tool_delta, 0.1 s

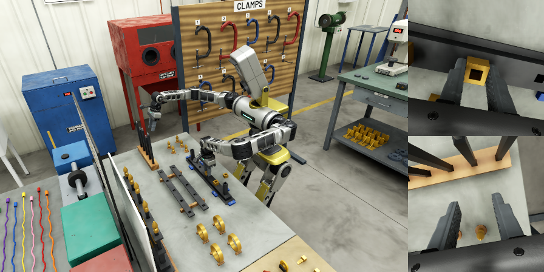R -377 832 1443, -29 94 -17, -52 0 86, 40. L -21 975 1149, -1 100 0, -51 0 86, 26. Base. Camera 1019, -2 53 85, 100 4 0

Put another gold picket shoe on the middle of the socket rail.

R500500499 L501499505500500500475 B500500500
